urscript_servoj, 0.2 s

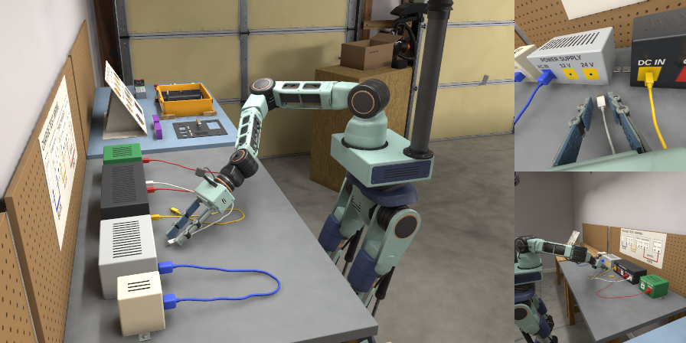R joints 47 93 68 114 -164 43 -97, 662 143 885, 77 33 -55, 39 -92 0, 34. Torso joints 416. Base. Camera 765 1316 1590, -25 -88 -40, -96 27 0
servoj([0.8274, 1.6261, 1.1830, 1.9829, -2.8584, 0.7568, -1.6962])
rq_move(192)
set_torso([0.416])
set_base([0.000, 0.000, 0.0000])

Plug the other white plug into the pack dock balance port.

rq_move(255)
